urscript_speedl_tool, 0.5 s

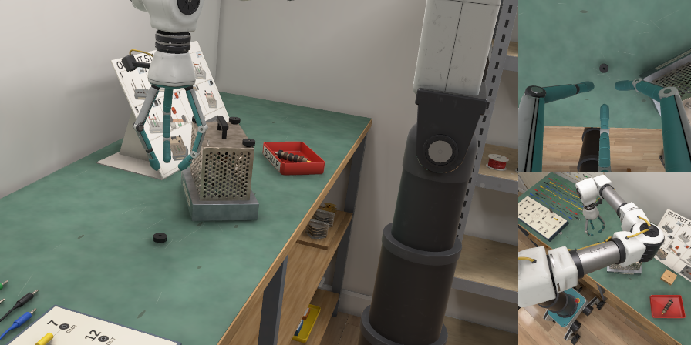R -129 393 1043, 1 100 1, 73 -1 68, 38, tips 0 -26 199, 22 12 200, -22 13 199. Base. Camera 560, 3 36 93, 100 -9 0

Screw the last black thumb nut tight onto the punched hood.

speedl(in_tool([0.001, 0.000, 0.176, 0.00, 0.00, -0.52]), a=5)
rq_move(200)
set_thumb([0.000, 0.000, 0.000])
set_index([0.000, 0.000, 0.000])
set_middle([0.000, 0.000, 0.000])
set_base([0.000, 0.000, 0.000])
